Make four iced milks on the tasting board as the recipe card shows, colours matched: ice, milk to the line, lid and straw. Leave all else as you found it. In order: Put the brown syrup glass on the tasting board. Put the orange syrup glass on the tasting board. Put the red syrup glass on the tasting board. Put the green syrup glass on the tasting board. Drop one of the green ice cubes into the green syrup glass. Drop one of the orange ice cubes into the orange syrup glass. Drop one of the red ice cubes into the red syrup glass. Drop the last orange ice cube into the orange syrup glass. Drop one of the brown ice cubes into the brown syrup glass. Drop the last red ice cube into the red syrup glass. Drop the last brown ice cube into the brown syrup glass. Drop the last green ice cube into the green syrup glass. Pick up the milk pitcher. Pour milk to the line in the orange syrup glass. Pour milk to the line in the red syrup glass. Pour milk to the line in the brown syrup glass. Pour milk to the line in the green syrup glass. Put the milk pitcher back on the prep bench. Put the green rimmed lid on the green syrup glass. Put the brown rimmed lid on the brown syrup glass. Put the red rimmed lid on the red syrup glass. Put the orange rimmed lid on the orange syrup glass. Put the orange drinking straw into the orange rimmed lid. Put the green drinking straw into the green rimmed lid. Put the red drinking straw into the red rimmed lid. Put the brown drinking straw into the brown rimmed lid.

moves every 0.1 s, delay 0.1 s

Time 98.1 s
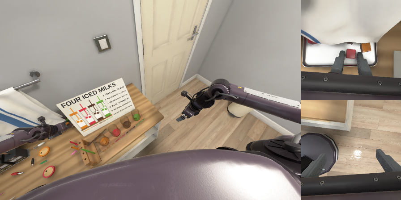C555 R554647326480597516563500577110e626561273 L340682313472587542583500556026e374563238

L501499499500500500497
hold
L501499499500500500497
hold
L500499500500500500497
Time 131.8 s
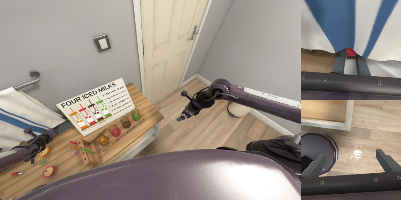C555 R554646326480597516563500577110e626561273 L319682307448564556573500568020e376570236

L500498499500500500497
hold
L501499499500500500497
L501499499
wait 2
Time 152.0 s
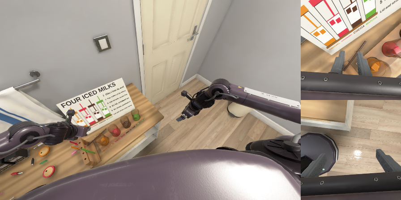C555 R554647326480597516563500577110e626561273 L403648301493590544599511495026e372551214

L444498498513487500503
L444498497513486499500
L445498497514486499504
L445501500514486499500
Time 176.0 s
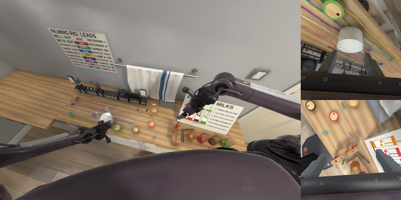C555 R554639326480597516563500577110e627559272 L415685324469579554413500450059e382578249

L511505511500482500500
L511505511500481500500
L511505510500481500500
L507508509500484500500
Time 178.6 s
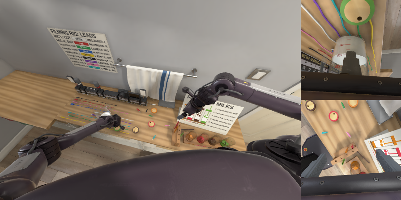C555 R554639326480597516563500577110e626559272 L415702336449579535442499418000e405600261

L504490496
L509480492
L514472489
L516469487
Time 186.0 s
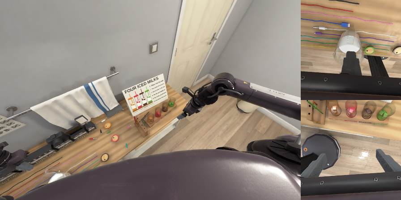C555 R554639326480597516563500577110e627559273 L342663251515597481579500562000e372555218

hold
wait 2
L503499500
L503498500
hold
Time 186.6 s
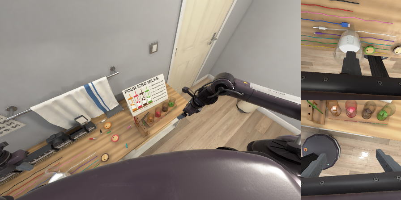C555 R554639326480597516563500577110e627559273 L342663251515597480579500562000e372555217

L501499499
hold
L501501499501500500518
L501508499
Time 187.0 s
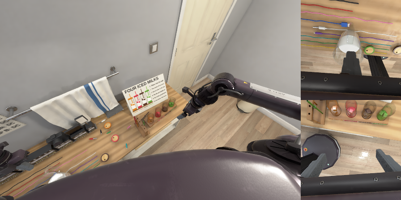C555 R554639326480597516563500577110e627559273 L342663251515597481579500562000e372555217

L501516499500500500540
L502524499500501500540
L501528500500501501540
L501524500500500501540
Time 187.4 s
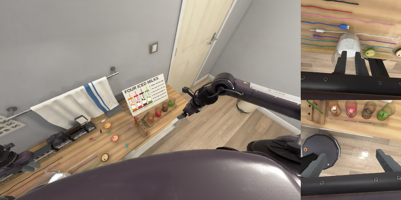C555 R554639326480597516563500577110e627559273 L343672251515597481579500561025e373559220

L501517499501500500528
L501508498
L502501499500500501500
hold
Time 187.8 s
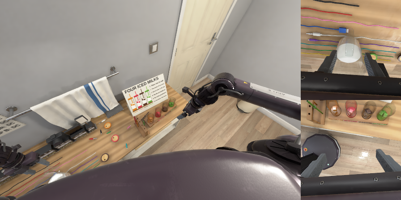C555 R554639326480597516563500577110e627559273 L343678251515597481579499561060e373564223

hold
hold
hold
L501499500
hold
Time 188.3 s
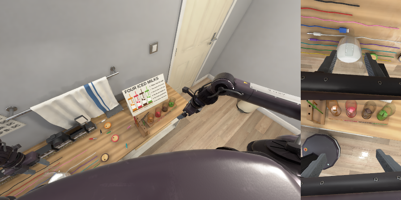C555 R554639326480597516563500577110e627559273 L343678251514597481579500561060e373564222

hold
hold
L498510501500500500496
L495521503500501499495e506520521
L497526502
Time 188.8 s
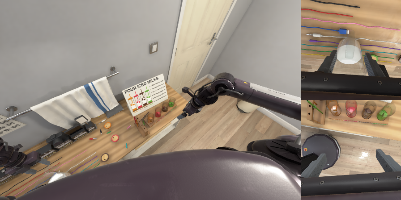C554 R554639326480597516563500577110e627559273 L342681251515597481579500561060e373566224

L499524500
L503522496
L504517495
L503509496
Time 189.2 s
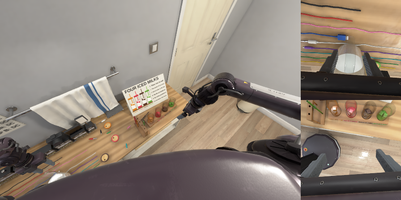C555 R554639326480597516563500577110e627559272 L342692251515597481580499560055e377574231

L502502498
hold
L501499500500500501460
L501499500500500501460
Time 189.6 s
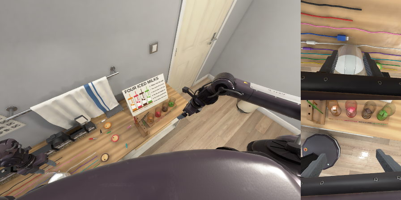C555 R554639326480597516563500577110e627559273 L342694251515597481580500560055e377576232

L501499499500500500460
hold
hold
L501499499501500500460
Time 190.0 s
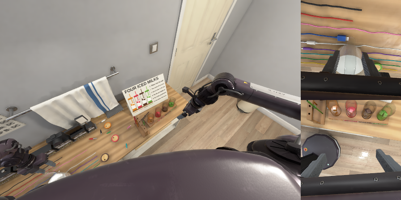C555 R554639326480597516563500577110e627559273 L342694251515597481580500560041e377576232

L501499499501500500466
hold
hold
L501499499500500500500
hold
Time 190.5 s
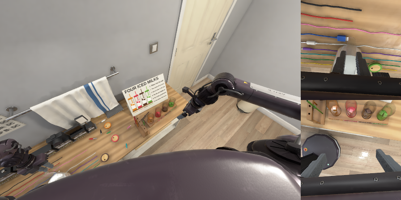C555 R554639326480597516563500577110e627559272 L342694251515597481580500560022e377576232

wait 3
L504499500500504500500
L507499502500508500500
L511499504500513500500
L513498505500517500500
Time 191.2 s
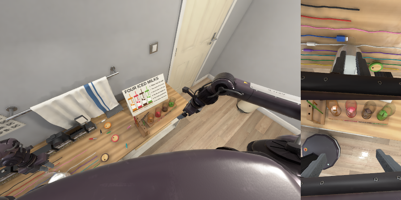C555 R554639326480597516563500577110e627559273 L343694252514597480583500556022e377575231

L515499505500519500500
L515499504500519500500
L516499502500520500500
L517499502500520500500
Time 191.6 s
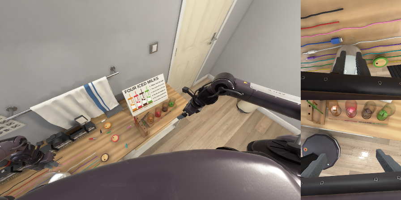C555 R554639326480597516563500577110e627559272 L348694254507597477595500531022e376572229

L516499501500520500500
L516499500500520500500
L516499498500520500500
L516499497500520500500
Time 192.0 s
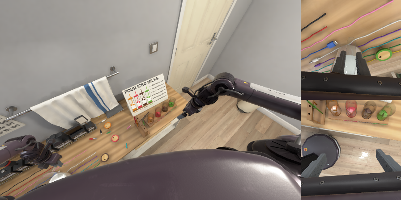C555 R554639326480597516563500577110e627559272 L355694255500597476600500500022e375570227

L515499497500519500500
L512499496500516500500
L509499496500512500500
L506499498500508500533
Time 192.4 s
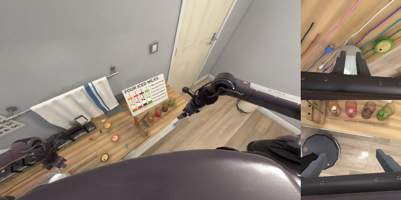C555 R554639326480597516563500577110e627559273 L361694254493597477596500472022e374567225

L504499499500504500500
hold
hold
hold
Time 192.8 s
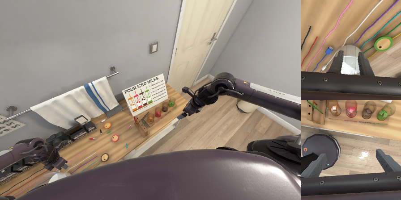C555 R554639326480597516563500577110e627559273 L363694254491597477594500465039e374567224

hold
hold
hold
L500501498496500501500
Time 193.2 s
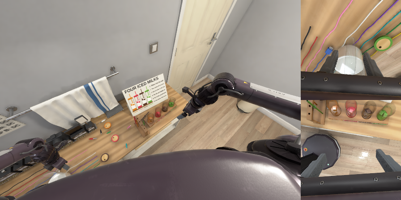C555 R554639326480597516563500577110e627559273 L363694254491597477594500465055e374567224

L499504496492500503503
L498507495489500505500
L498509493486500506505e510522530
L498509493486500505500e513524532
